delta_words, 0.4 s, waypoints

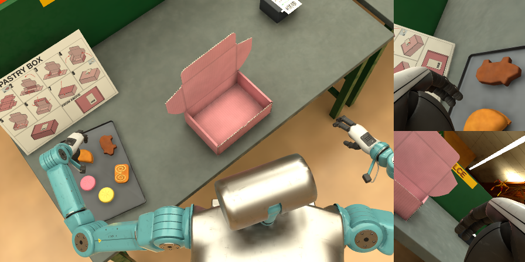R 402 1397 596, -32 82 47, -46 -57 68, 60, tips 15 9 124, 21 84 125, 5 84 125. L -519 1471 584, -11 99 2, -19 0 -98, 72, tips 15 -3 124, 21 -90 125, 4 -90 125. Base. Camera 1527, -6 91 40, 100 6 0

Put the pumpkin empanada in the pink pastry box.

R right 0 open 1t500500500i500500500m500500500 L left 1 down 39 away 1 cw 1 close 11t500495500i500504501m500505500
